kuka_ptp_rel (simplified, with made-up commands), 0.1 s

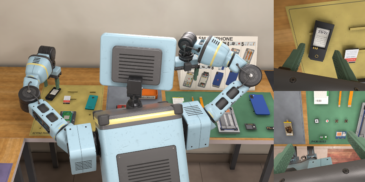R joints 30 127 49 118 -38 101 -128, 329 -281 244, 0 0 -100, 0 -100 0, 110. L joints 140 38 -93 63 97 -99 -7, 649 333 64, 0 0 -100, -53 -85 0, 58. Torso joints 260. Base. Camera -1095 317 1370, 76 -20 -62, -24 -97 2

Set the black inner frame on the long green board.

L: PTP_REL {A1 -0.64, A2 0.13, A3 0.03, A4 0.39, A5 -0.26, A6 0.59, A7 0.21}
L: GRIP(51.7)
